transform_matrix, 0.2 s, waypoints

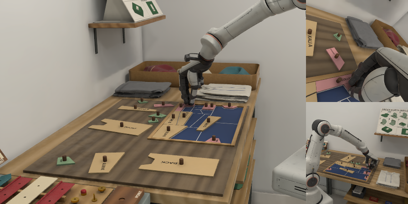R 678 -63 37, 0 1 -100, 94 -34 0, 2, tips 22 53 177, 34 75 178, 9 77 178, -14 58 89, -30 56 81. Base. Camera -323 1276 503, 65 -71 -27, -75 -66 -3
matrix: 0.340 0.940 0.004 0.678 0.940 -0.340 0.009 -0.063 0.010 0.000 -1.000 0.037; gripper: 0.002; thumb: 0.022 0.053 0.177; index: 0.034 0.075 0.178; middle: 0.009 0.077 0.178; ring: -0.014 0.058 0.089; little: -0.030 0.056 0.081
base: 0.000 0.000 0.000

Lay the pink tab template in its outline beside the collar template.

matrix: 0.341 0.940 0.004 0.678 0.940 -0.341 0.010 -0.063 0.010 0.000 -1.000 0.035; gripper: 0.000; thumb: 0.023 0.055 0.176; index: 0.034 0.073 0.178; middle: 0.009 0.076 0.177; little: -0.029 0.056 0.081
